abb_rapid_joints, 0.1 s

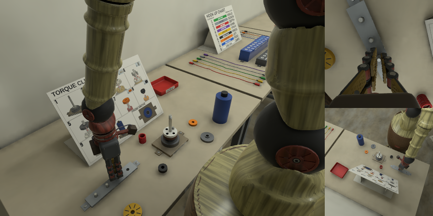R joints -16 12 45 104 0 19 -53, 447 121 41, 0 0 -100, 93 -36 0, 8. Torso joints 258. Base. Camera 31 339 638, 53 -60 -60, -76 -65 -2
MoveAbsJ [-16.1,11.6,44.8,104.4,-0.2,19.0,-52.5], vmax, fine, tool0;
g_MoveTo 8.1;
Set_torso [257.5];
Set_base [0.0,0.0,0.0];

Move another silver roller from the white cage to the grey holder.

MoveAbsJ [-16.1,12.3,45.1,104.0,-0.2,18.3,-52.5], vmax, fine, tool0;
g_MoveTo 0.0;
Set_base [0.2,-0.2,0.0];
